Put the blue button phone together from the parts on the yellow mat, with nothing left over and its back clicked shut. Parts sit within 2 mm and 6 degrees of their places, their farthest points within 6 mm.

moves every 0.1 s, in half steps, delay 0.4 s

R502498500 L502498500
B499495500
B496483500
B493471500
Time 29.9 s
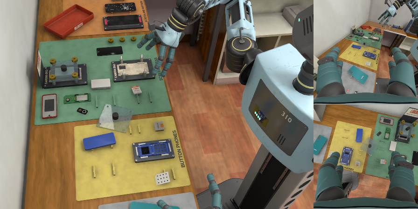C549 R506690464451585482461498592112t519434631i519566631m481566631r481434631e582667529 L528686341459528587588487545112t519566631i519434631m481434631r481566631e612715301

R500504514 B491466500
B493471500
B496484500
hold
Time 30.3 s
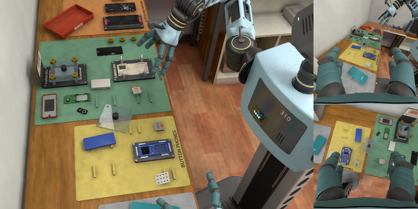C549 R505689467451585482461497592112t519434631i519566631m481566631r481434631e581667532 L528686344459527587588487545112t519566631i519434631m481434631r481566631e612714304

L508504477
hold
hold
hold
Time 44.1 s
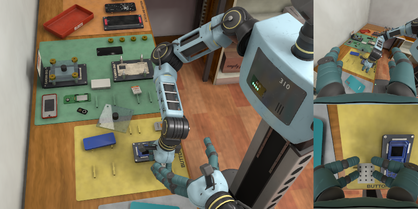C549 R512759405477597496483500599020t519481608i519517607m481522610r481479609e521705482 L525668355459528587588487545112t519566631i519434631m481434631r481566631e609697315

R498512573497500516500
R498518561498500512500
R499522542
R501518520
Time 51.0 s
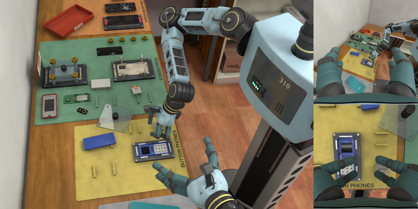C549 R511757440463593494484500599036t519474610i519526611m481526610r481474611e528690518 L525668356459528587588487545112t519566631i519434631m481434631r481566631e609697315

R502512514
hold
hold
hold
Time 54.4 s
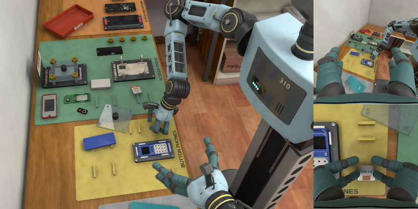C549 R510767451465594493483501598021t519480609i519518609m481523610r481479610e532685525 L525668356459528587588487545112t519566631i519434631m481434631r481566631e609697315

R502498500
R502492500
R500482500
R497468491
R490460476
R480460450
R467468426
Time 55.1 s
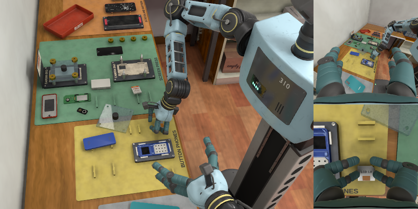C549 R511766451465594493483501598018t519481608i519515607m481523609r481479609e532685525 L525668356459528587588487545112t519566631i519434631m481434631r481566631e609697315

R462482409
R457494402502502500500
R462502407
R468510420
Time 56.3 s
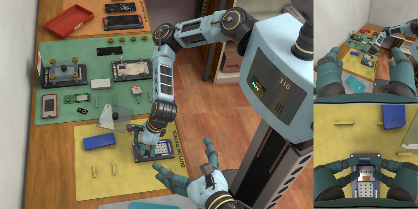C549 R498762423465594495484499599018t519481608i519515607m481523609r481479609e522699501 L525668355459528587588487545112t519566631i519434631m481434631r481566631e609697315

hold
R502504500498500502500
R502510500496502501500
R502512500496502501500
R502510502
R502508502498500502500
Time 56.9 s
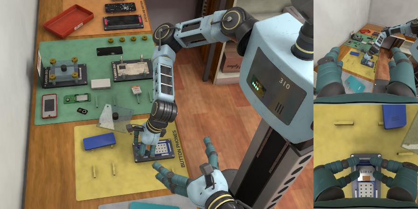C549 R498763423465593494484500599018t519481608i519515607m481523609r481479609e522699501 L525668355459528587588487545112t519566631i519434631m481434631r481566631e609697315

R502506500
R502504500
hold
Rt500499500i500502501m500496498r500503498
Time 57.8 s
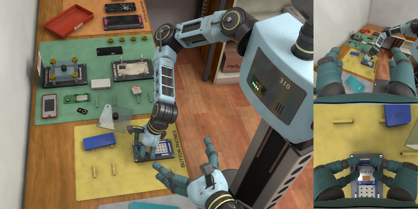C549 R498765422464593492484503599018t519481608i519515607m481523609r481479609e523700502 L525668355459528587588487545112t519566631i519434631m481434631r481566631e609697315

R500496502m500502500
R500494502m500502501
hold
R502496500r500500501
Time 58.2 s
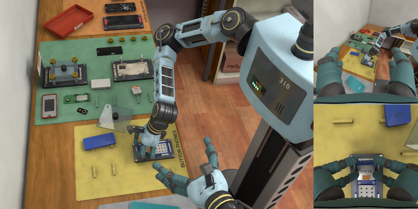C549 R498765423464593492484503599030t519476609i519523609m481523609r481478609e523700502 L525668356459528587588487545112t519566631i519434631m481434631r481566631e609697315

Rm500499500
Rm500499500r500501500
hold
hold
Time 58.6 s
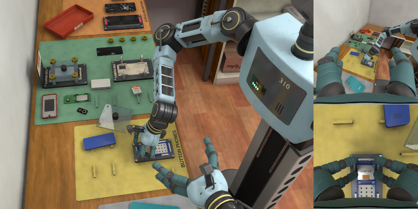C549 R498765423464593492484503599031t519476609i519523609m481524609r481476609e523700502 L525668356459528587588487545112t519566631i519434631m481434631r481566631e609697315

R502488502t500496503i500505503m500504503r500496503
R500472502
R495450507i500504503
R488432514
R471426532500500498500
R452434547
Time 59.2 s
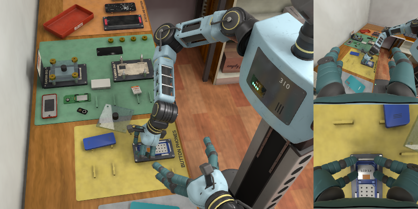C549 R498764423464593492484503599032t519475610i519524609m481524610r481476609e523699502 L525668356459528587588487545112t519566631i519434631m481434631r481566631e609697315

R433456566503500496500
R419476576503500496500
R414490583503500496500
R411496585501500496500
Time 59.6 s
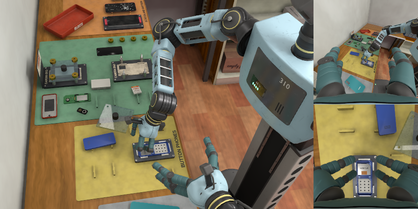C549 R495753425464593492484503599039t519472612i519528612m481528612r481472612e522695506 L525668355459528587588487545112t519566631i519434631m481434631r481566631e609697315

R411498585501500496500
R411498585
R411498585502498498500
R413498585
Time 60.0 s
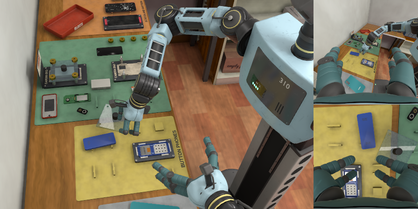C549 R482748438466594493484502599039t519472612i519528612m481528612r481472612e523686514 L525668356459528587588487545112t519566631i519434631m481434631r481566631e609697315

R413498585502500498500
R413498585502500498500
R414498583502500498500
R412500583502500498500
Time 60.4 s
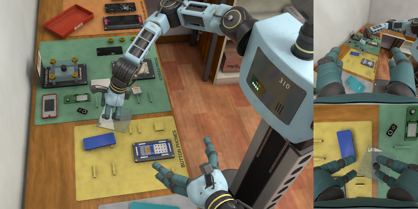C549 R465748453469595493484502599039t519472612i519528612m481528612r481472612e525681519 L525668356459528587588487545112t519566631i519434631m481434631r481566631e609697315

R414508579502500498500
R421522574503500496500
R440544559
R459562542
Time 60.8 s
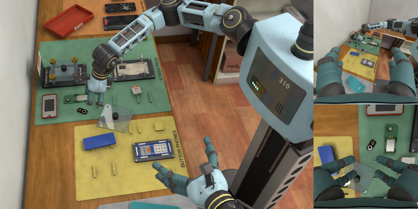C549 R449748469471595494483501599039t519472612i519528612m481528612r481472612e524680519 L525668356459528587588487545112t519566631i519434631m481434631r481566631e609697315

R478562523
R492550509
R500530500
hold
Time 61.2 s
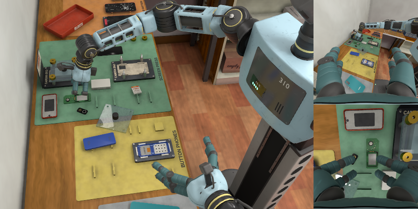C549 R434752483474596494483502599039t519472612i519528612m481528612r481472612e520683512 L525668356459528587588487545112t519566631i519434631m481434631r481566631e609697315

hold
hold
hold
hold
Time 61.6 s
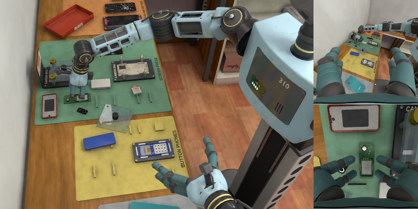C549 R431761486473596495483501599039t519472612i519528612m481528612r481472612e518687506 L525668356459528587588487545112t519566631i519434631m481434631r481566631e609697315

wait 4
R504496499
hold
hold
hold
R502508500
R502516502502500500500
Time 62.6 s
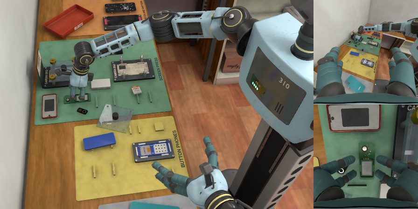C549 R431762486473596495483500599039t519472612i519528612m481528612r481472612e518687505 L525668356459528587588487545112t519566631i519434631m481434631r481566631e609697315

R499526504
R499532504
R500528502
R502522500t500503497i500497497m500497497r500503497
Rt500501500i500499500m500499500r500501500
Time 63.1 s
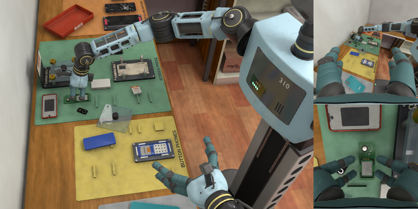C549 R431763486473596495483500599039t519472612i519528612m481528612r481472612e518688505 L525668356459528587588487545112t519566631i519434631m481434631r481566631e609697315

R504506499t500503499i500495498m500496498r500505498
Rt500504498i500497498m500497498r500503498
Rt500502498m500498498
Rt500502499i500498499m500498499r500502499
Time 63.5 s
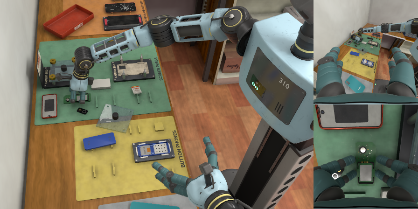C549 R430768486473596496483500599038t519473611i519527612m481527612r481473612e517690501 L525668356459528587588487545112t519566631i519434631m481434631r481566631e609697315

R502498500i500498499m500498499r500502499
Rt500503499i500496498m500495498r500505498
Rt500503498i500495497m500493497r500506497
Rt500503498
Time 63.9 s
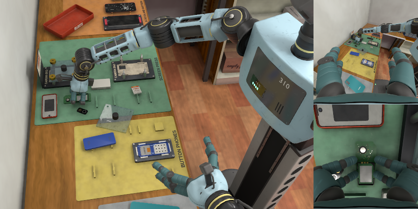C549 R430769486473596496483500599030t519477609i519523609m481524610r481476609e517690500 L525668356459528587588487545112t519566631i519434631m481434631r481566631e609697315

Ri500497499
R504492501
R504486501
R504482501
R502482498
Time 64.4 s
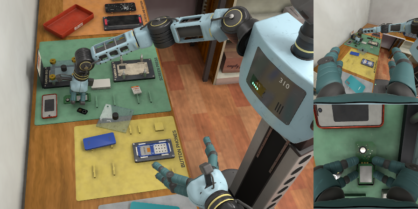C549 R430769486473596496483500599022t519480607i519519607m481524609r481476609e517690500 L525668356459528587588487545112t519566631i519434631m481434631r481566631e609697315

R502486498
hold
hold
hold
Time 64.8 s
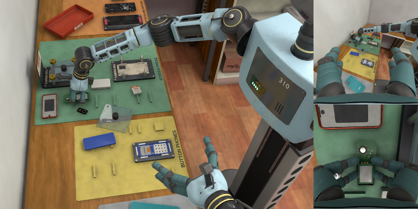C549 R430768486473596496483500599020t519481607i519517607m481524609r481476609e517690501 L525668356459528587588487545112t519566631i519434631m481434631r481566631e609697315

R504482501
R507464497
R516438490
R525420482
R548420467
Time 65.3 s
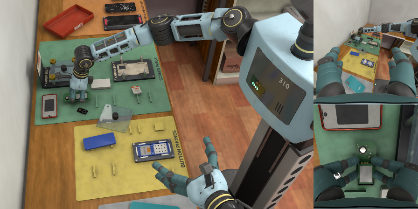C549 R430766486473596496483500599020t519481607i519517607m481524609r481476609e517689502 L525668356459528587588487545112t519566631i519434631m481434631r481566631e609697315

R569434450
R590460436
R599480425
R604494420
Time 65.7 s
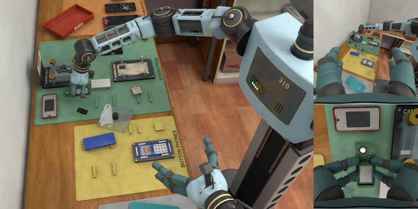C549 R433755484473596496483499599020t519481607i519517607m481524609r481476609e519685509 L525668356459528587588487545112t519566631i519434631m481434631r481566631e609697315

R605498418
R606500420
R606500420
R606500420
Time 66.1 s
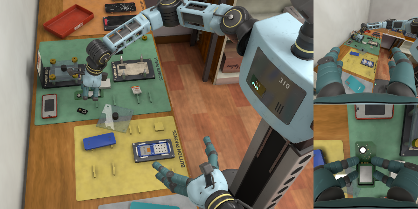C549 R448748473472596496483499599020t519481607i519517607m481524609r481476609e524680518 L525668356459528587588487545112t519566631i519434631m481434631r481566631e609697315

R607500418
R607500418
R607500418e486524473
R604498420
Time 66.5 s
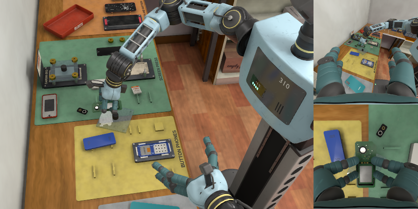C549 R467749458472596496483499599020t519481607i519517607m481524609r481476609e526680521 L525668356459528587588487545112t519566631i519434631m481434631r481566631e609697315

R602500421
R602508421
R597518427498500500500
R581540438
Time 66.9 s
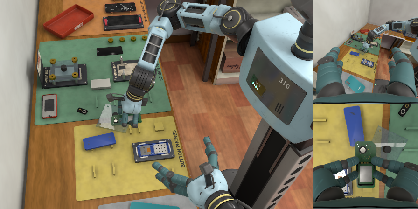C549 R485749443472596496483499599020t519481607i519517607m481524609r481476609e525683518 L525668356459528587588487545112t519566631i519434631m481434631r481566631e609697315

R560558455
R536562476
R518552491
R506532499
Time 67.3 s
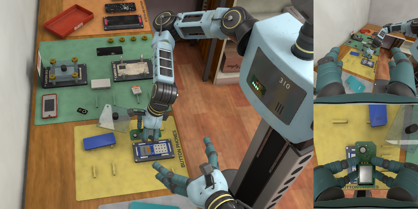C549 R503751429472596496483500599020t519481607i519517607m481524609r481476609e522691509 L525668356459528587588487545112t519566631i519434631m481434631r481566631e609697315

hold
hold
hold
hold
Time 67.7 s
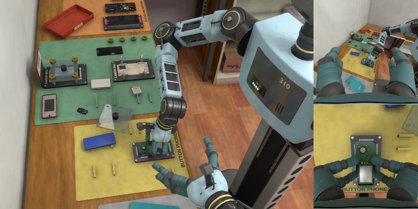C549 R509761424473596496483500599020t519481607i519517607m481524609r481476609e523698503 L525668355459528587588487545112t519566631i519434631m481434631r481566631e609697315

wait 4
R500500502
hold
hold
hold
R502508502t500499500i500501500m500494497
R502516502502498500500t500499501i500502501m500495498r500505498
R502518502
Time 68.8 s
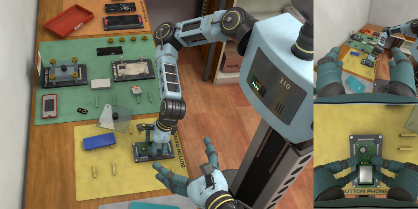C549 R509762425473596495483500599020t519481607i519517607m481524609r481476609e523699503 L525668356459528587588487545112t519566631i519434631m481434631r481566631e609697315

R502514502m500496498r500504498
hold
Rt500499500i500501500
R502500500t500498501i500503501m500498499r500502499
Rt500495502i500506503m500501501r500499501
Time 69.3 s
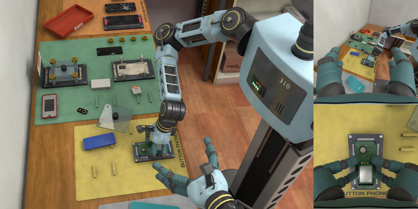C549 R509765425473596496483499598023t519480608i519519607m481524610r481476609e523700503 L525668356459528587588487545112t519566631i519434631m481434631r481566631e609697315

Rt500494503i500507504m500503502r500497502
Ri500506503
Rm500504503r500496503
Rm500504503
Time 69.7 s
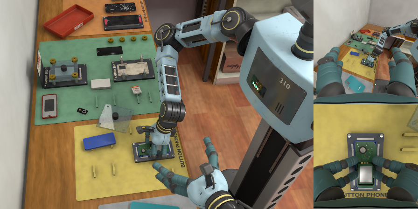C549 R509766425473596496482499598026t519478609i519520608m481524609r481476609e524700503 L525668356459528587588487545112t519566631i519434631m481434631r481566631e609697315

Rm500505503r500495503
Rm500503501
Rm500500499
Rm500499499r500494502
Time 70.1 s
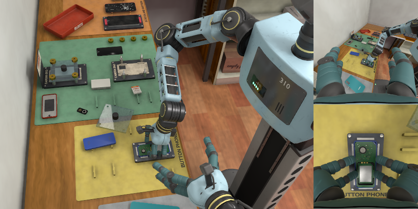C549 R509765425473596496482499598037t519473611i519527611m481525610r481475610e524700502 L525668356459528587588487545112t519566631i519434631m481434631r481566631e609697315

Rr500494502
Rr500493503
hold
R502500500t500503498i500497498m500497498r500500501
R502490500500502500500r500502499
R500476502t500503498i500497498m500497498
R498452510500504500500t500500499i500499500m500499500r500500499
R496434522500506500500t500502499i500497498m500497498r500503498
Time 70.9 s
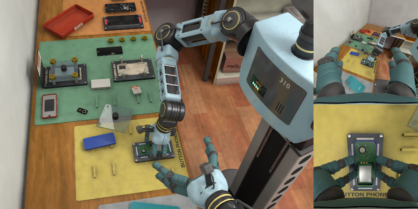C549 R509765425473596496482500598037t519473611i519527611m481527611r481475610e524700503 L525668356459528587588487545112t519566631i519434631m481434631r481566631e609697315

R493432541500506500500t500501500i500500499m500500499r500501499
R489444555500508500500t500502499i500497498m500497498r500504498
R489464553500514500500t500500501i500500501m500499500r500501500
R491480543500522498500i500500501r500500501
